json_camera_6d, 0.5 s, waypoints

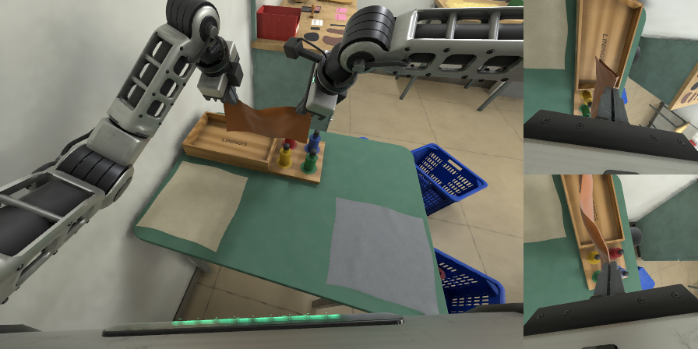R 96 -160 473, -22 11 97, 25 -96 16, 2. L -74 -194 503, 14 19 97, 26 -95 15, 2. Base. Head -2 54. Camera 542, 0 -59 -81
{"right": {"position": [0.096, -0.160, 0.473], "rotation": [-0.944, -0.275, -0.184, 0.247, -0.956, 0.160], "gripper": 0.002}, "left": {"position": [-0.074, -0.194, 0.503], "rotation": [-0.955, -0.230, 0.185, 0.259, -0.954, 0.153], "gripper": 0.002}, "base": [0.000, 0.000, 0.000], "head": [-0.035, 0.942]}

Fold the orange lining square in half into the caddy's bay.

{"right": {"position": [0.070, -0.186, 0.492], "rotation": [-0.942, -0.279, -0.187, 0.249, -0.954, 0.168], "gripper": 0.000}, "left": {"position": [-0.104, -0.224, 0.524], "rotation": [-0.958, -0.226, 0.177, 0.253, -0.955, 0.154], "gripper": 0.001}, "base": [0.000, 0.000, 0.000], "head": [-0.036, 0.942]}
